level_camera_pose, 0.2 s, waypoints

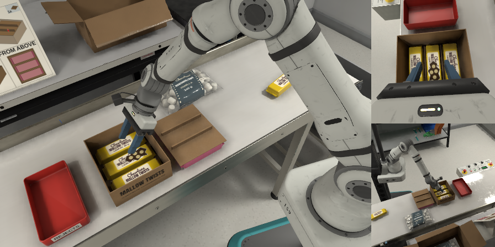R -209 672 517, -48 82 -31, -53 1 85, 57. Base. Camera 784, -4 75 66, 100 5 0
R448668379452582469447501585057 B500500500

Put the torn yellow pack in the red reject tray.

R446676378452582469448501585057
